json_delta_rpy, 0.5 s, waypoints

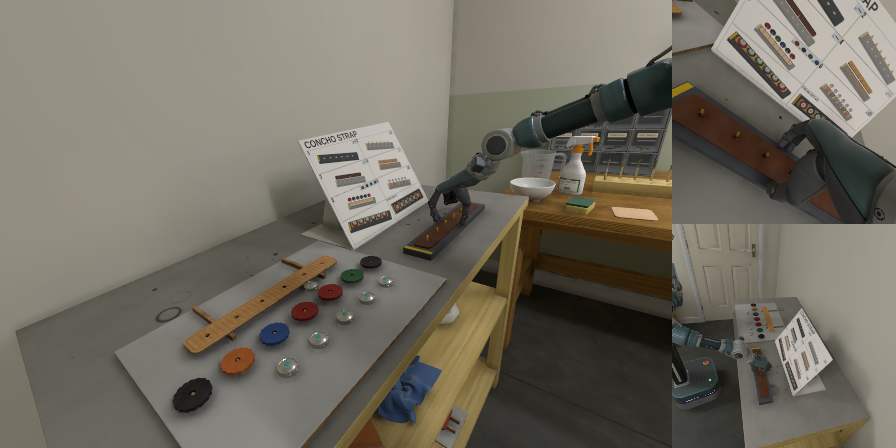R 408 -620 31, 1 -1 -100, 98 -21 1, 53, tips 15 12 125, 24 80 126, 6 80 125, -10 42 58, -22 41 52. Base. Camera 283 194 352, 47 -80 -37, -88 -47 -9

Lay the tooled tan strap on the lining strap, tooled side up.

{"arm": {"position": {"x": 0.0, "y": 0.4, "z": 12.1}, "grip": 0.59, "thumb": {"thumb_x": 0.0, "thumb_y": -1.3, "thumb_z": 0.0}, "index": {"index_x": 0.0, "index_y": 2.3, "index_z": 0.0}, "middle": {"middle_x": 0.0, "middle_y": 2.3, "middle_z": 0.0}, "ring": {"ring_x": 0.0, "ring_y": -0.9, "ring_z": 5.7}, "little": {"little_x": 0.8, "little_y": -2.0, "little_z": 6.8}}}
